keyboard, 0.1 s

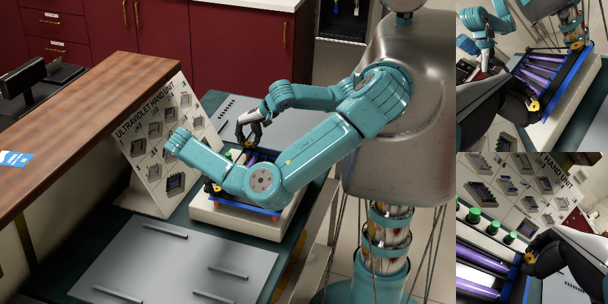R 48 955 1461, 0 100 0, -82 0 58, 21, tips 15 29 124, 24 65 125, 6 65 125. L -51 954 1231, 0 100 0, -66 0 -75, 20, tips 16 -30 124, 24 -65 125, 5 -66 125. Base. Camera 1070, -1 56 83, 100 2 0

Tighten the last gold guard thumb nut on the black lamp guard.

R> r1 q12 z3 thumb 0 -1 0 index 0 2 0 L> q12
